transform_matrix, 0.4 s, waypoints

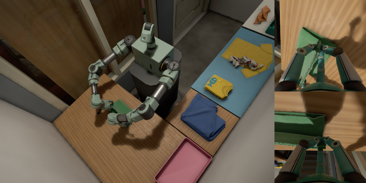R 507 -119 843, -32 -1 -95, -44 -88 16, 1, tips 0 -3 146, 2 6 148, -14 9 144. L 511 96 844, -31 5 -95, 60 79 -16, 2, tips 0 7 147, 9 -10 149, -7 0 148. Base. Camera 614 609 2204, -24 -41 -88, -67 72 -16
right matrix: 0.841 -0.439 -0.316 0.507 -0.466 -0.885 -0.010 -0.119 -0.275 0.156 -0.949 0.843; gripper: 0.001; thumb: 0.000 -0.003 0.146; index: 0.002 0.006 0.148; middle: -0.014 0.009 0.144
left matrix: -0.740 0.595 -0.313 0.511 0.614 0.788 0.048 0.096 0.275 -0.157 -0.949 0.844; gripper: 0.002; thumb: 0.000 0.007 0.147; index: 0.009 -0.010 0.149; middle: -0.007 0.000 0.148
base: 0.000 0.000 0.000

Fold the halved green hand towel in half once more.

right matrix: 0.829 -0.432 -0.356 0.517 -0.467 -0.884 -0.013 -0.119 -0.309 0.177 -0.934 0.827; gripper: 0.032; thumb: 0.000 0.023 0.127; index: -0.031 -0.018 0.114; middle: 0.012 -0.007 0.124
left matrix: -0.728 0.589 -0.351 0.521 0.614 0.788 0.050 0.096 0.306 -0.180 -0.935 0.827; gripper: 0.007; thumb: 0.000 -0.007 0.139; index: -0.009 0.006 0.135; middle: 0.015 0.008 0.134
